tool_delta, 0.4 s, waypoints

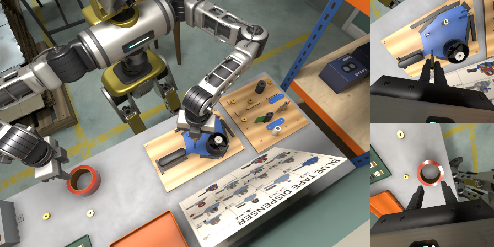R -393 655 187, 0 100 0, -36 0 93, 44. L 12 674 302, -2 100 -1, 99 1 -16, 10. Base. Camera 1659, -3 89 46, 100 3 0

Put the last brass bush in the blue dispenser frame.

L499500508501500500497 B500500500
